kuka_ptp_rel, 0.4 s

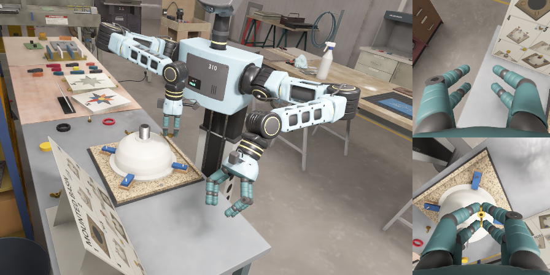R joints 106 15 -97 115 -79 81 -121, 328 25 191, 2 1 -100, 78 63 2, 0, tips 18 -8 131, 19 7 131, -19 8 131, -19 -7 131. L joints -37 103 36 110 -102 52 -55, 555 384 231, 61 -1 -79, -1 -100 0, 38, tips 18 27 131, 19 -27 131, -19 -27 131, -19 27 130. Torso joints 773. Base. Camera 1037 600 712, -74 -45 -50, -57 81 13

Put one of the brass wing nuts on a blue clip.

R: PTP_REL {A1 -6.07, A2 -6.57, A3 -7.06, A4 -3.01, A5 -7.26, A6 -5.29, A7 -15.52}
L: PTP_REL {A1 -0.06, A2 0.03, A3 -0.03, A4 0.06, A5 -0.11, A6 -0.06, A7 0.12}
L: GRIP(37.5)
